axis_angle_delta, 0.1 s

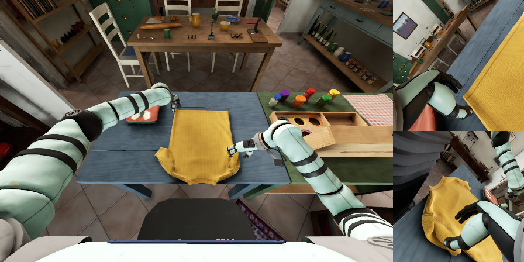R 356 -173 871, 1 0 -100, 17 99 0, 44, tips 13 11 105, 18 67 105, 4 68 105. L 654 124 851, 0 0 -100, -98 21 0, 42, tips 12 -12 105, 18 -67 106, 3 -67 105. Base. Head 0 50. Camera 125 8 1395, 57 0 -83, 0 -100 1

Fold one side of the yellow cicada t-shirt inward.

right position: 0.5 3.6 0.8; rotation: 0.03 0.02 -1.00 5.0; gripper: 4.4; thumb: 0.0 0.0 0.0; index: 0.0 0.0 0.0; middle: 0.0 0.0 0.0
left position: 0.0 0.0 -0.2; rotation: -0.34 0.07 0.94 0.5; gripper: 4.3; thumb: 0.0 0.0 0.0; middle: 0.0 -0.1 0.0
base: 0.0 0.0 0.0
head: -0.1 0.0
